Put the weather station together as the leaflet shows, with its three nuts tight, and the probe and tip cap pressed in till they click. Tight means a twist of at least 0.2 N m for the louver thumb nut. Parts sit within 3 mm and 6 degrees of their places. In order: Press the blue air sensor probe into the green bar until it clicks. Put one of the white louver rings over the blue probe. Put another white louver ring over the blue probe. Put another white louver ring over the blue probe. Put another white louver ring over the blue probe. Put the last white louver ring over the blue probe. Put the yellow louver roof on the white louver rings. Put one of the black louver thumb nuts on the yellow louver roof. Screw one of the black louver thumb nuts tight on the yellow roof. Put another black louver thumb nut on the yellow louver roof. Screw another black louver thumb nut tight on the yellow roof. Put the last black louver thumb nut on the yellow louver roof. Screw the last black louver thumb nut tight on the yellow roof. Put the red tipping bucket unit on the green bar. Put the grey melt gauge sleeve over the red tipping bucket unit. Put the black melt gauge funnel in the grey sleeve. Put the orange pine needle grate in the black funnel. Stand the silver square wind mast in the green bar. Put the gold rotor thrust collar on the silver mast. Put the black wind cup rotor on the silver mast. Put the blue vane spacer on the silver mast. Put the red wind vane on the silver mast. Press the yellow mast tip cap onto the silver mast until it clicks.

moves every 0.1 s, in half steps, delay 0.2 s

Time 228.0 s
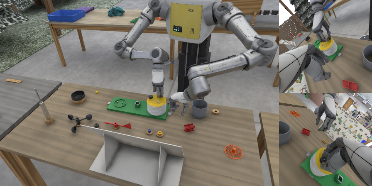C536 R524683489501600500475501403018t516532634i525568635m507566634r489546561e469649576 L545681446500600501574500433033t515474634i526425635m507425636r489456571e639610459

Rt500501500i500502500
Rt500500499i500502500m500503500
R499498502499480502500i500501500m500502500
R499500502499438502500e442460523
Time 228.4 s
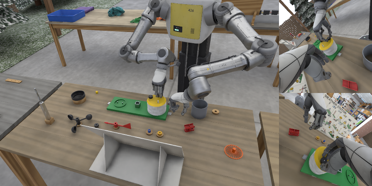C536 R525683489500600500454500411023t515530634i525570635m507568634r489546561e475653573 L545681446500600501574501433033t515474634i526425635m507425636r489456571e639610459

R499498504500402500500t500501500i500499500
R497496503501388498500
R497496503499386496500
R497496503499386496500
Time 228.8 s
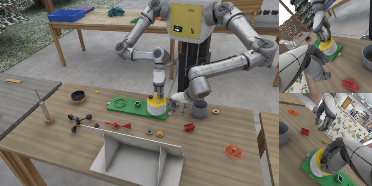C536 R525684489499600501492500400024t515530633i525571635m507570634r489546561e465646577 L545681446500600501574501433033t515474634i526425635m507425636r489456571e639609459

R499496502499390496500
R498494499499398496500t500499500i500501500m500502500r500499503
R496494499501402496500r500499505
R498492499501400498500r500499504
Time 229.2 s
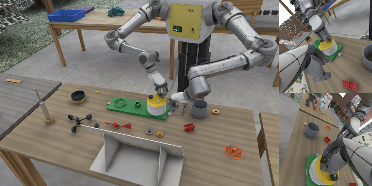C536 R525684489498600500568501426023t515530633i525571635m507570634r489546561e453624575 L545681446500600501574500433033t515474634i526425635m507425636r489456571e639609459

R504492501501398498500t500499501i500501501m500501501r500499504
R505494504501394496500
R503494503503388499500r500499505
R503496503503386499500t501503500i500497500m500496500
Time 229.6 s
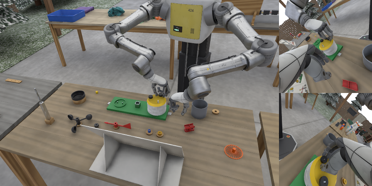C536 R524684489499600499599501489027t515529634i525572635m507572635r489544566e457612562 L545681446500600501574500433033t515474634i526425635m507425636r489456571e639609459

R503496503502386501500t501506500i500494500m500495500e597492416
R501496503501386503500m500495500
R501496503501396503500t500501499i500499499m500500499
R501498504501468503500t500506498i499497498m500497498r500501498e536498474
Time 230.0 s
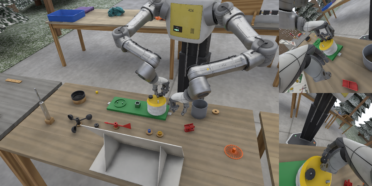C536 R525684489501600499576500565022t515531634i525570636m507569635r489543571e473613547 L545681446500600501574500433033t515474634i526425635m507425636r489456571e639609459

R499498504501552503500t501512496i499494497m499495497r500500497
R496498505502600501500t501511497i499494498r500500497e435508546
R496496505500612500500t501512497i499493499m500496499r500500497
R499496504500614500500t501512497m500495499r500500497
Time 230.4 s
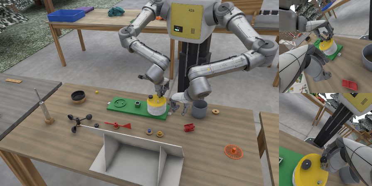C536 R525684488500600500559500581019t516533634i526569635m507567634r489544570e479612543 L545681446500600501574501433033t515474634i526425635m507425636r489456571e639609459

R501496504499614497500t500513496i499492498r500500497e420504579
R499498504499610497500t501514496i499491497m500493498r500501497
R499498504498606499500t501514496m500494498r500501497
R501498504496602499500t501514496r500501497e456516566
